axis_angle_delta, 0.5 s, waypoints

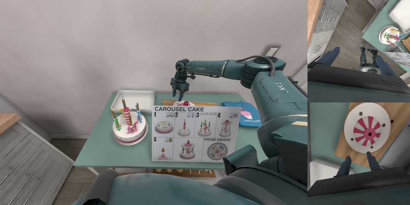R 545 -373 139, 0 0 -100, -98 -19 0, 47. L 458 316 538, 0 0 -100, 0 -100 0, 110. Base. Head -22 41. Camera 108 -31 556, 70 -28 -66, -37 -93 0

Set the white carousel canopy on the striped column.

right position: -2.9 -5.1 -0.2; rotation: 0.04 0.05 -1.00 5.9
left position: 0.0 0.0 0.0
base: 0.0 0.0 0.0
